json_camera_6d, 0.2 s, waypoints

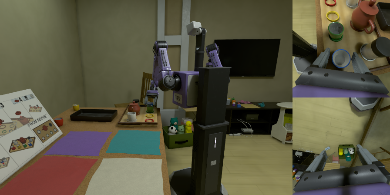R 693 -251 1769, 1 98 22, -94 8 -34, 94. L 31 54 1357, -23 86 -45, -94 -7 34, 70. Base. Camera 410, -1 -98 -22
{"right": {"position": [0.693, -0.251, 1.769], "rotation": [0.352, 0.204, -0.914, -0.936, 0.085, -0.341], "gripper": 0.094}, "left": {"position": [0.031, 0.054, 1.357], "rotation": [-0.264, -0.501, -0.824, -0.937, -0.069, 0.342], "gripper": 0.070}, "base": [0.000, 0.000, 0.000]}

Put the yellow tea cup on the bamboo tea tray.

{"right": {"position": [0.693, -0.251, 1.769], "rotation": [0.352, 0.205, -0.913, -0.936, 0.085, -0.341], "gripper": 0.094}, "left": {"position": [0.032, 0.048, 1.357], "rotation": [-0.264, -0.500, -0.825, -0.937, -0.069, 0.342], "gripper": 0.070}, "base": [0.000, 0.000, 0.000]}
